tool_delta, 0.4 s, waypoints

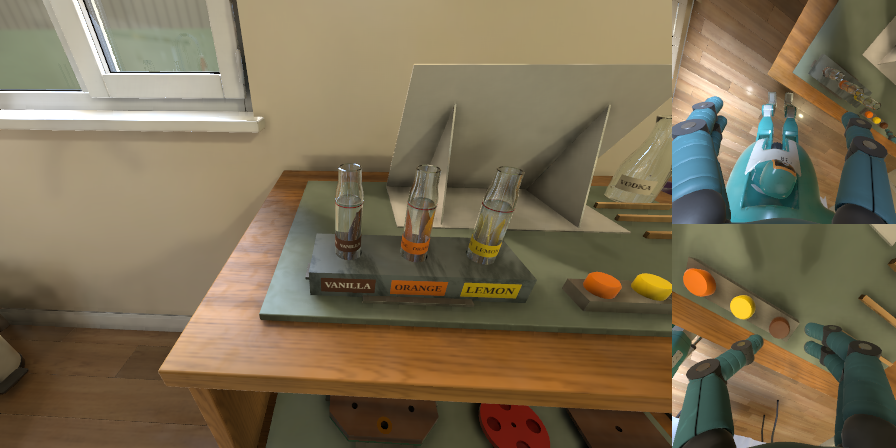R 459 184 253, -1 100 1, 85 0 52, 45, tips 0 -32 145, 12 30 146, -12 31 147. L -131 -149 215, 0 100 0, 89 0 45, 126, tips 0 75 145, 12 -74 147, -12 -74 147. Base. Head -27 31. Camera 280, 0 52 86, 100 0 0

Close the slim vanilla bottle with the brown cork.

R498493525500500500501t500500500i500500500m500500500 L500499499500499500500 B500500500 E497499
